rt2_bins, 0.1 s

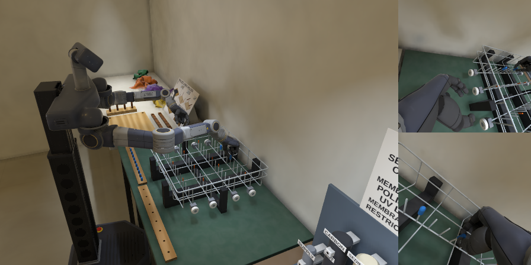R 728 -139 153, 5 -2 -100, 98 17 5, 0, tips 16 35 124, 17 56 126, 7 44 67, -10 42 59, -22 41 54. L 537 251 172, -16 -87 -47, -90 -6 43, 46, tips 14 -16 124, 23 -77 125, 6 -78 125, -10 -40 66, -22 -39 59. Base. Camera 264 -1349 986, 21 85 -48, 97 -23 0

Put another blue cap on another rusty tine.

0 128 128 128 128 128 128 255 128 128 128 128 128 128 128 128 128 128 128 128 128 128 128 128 128 128 128 128 128 132 128 128 128 128 128 128 128 128 128 128 128 128 128 128 128 128 128 128
